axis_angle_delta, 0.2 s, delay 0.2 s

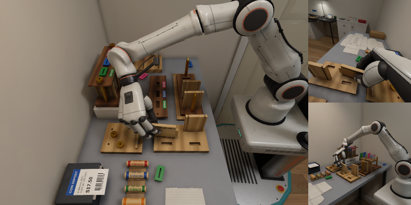R 563 199 74, -44 6 -90, 5 100 4, 6, tips 21 51 176, 33 78 178, 9 78 178, -14 57 90, -30 55 81. Base. Camera 516 563 620, 8 -67 -73, -100 -9 -3

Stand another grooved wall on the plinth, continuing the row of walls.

position: 0.0 0.0 2.7; gripper: 0.0; thumb: 0.4 3.3 -1.4; index: -0.4 -1.8 -0.7; middle: -0.1 -1.4 -0.8; ring: 0.0 0.1 -0.6; little: 0.0 0.2 -0.5
base: 0.0 0.0 0.0
